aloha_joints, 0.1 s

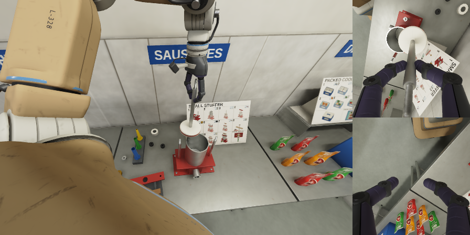R joints 142 46 -122 132 -73 30 90, 292 -301 401, 0 0 -100, 17 99 0, 40, tips 0 -29 146, 0 28 146. L joints 140 24 -126 94 -72 46 43, 395 240 469, -2 -5 -100, 36 93 -6, 9, tips 0 12 145, 0 -13 146. Torso joints 657. Base. Head 40 45. Camera 78 52 729, 53 46 -71, 65 -76 0
[2.449, 0.412, -2.197, 1.648, -1.261, 0.800, 0.749, 0.07, 0.000, 0.012, 0.145, 0.000, -0.013, 0.146, 2.481, 0.799, -2.137, 2.306, -1.266, 0.528, 1.578, 0.32, 0.000, -0.029, 0.146, 0.000, 0.028, 0.146, 0.657, 0.000, 0.000, 0.000, 0.706, 0.787]

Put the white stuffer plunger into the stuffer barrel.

[2.457, 0.364, -2.110, 1.700, -1.231, 0.831, 0.787, 0.00, 0.000, -0.011, 0.133, 0.000, 0.022, 0.125, 2.478, 0.800, -2.138, 2.307, -1.264, 0.523, 1.578, 0.32, 0.000, -0.029, 0.146, 0.000, 0.028, 0.146, 0.659, 0.000, 0.000, 0.000, 0.706, 0.788]
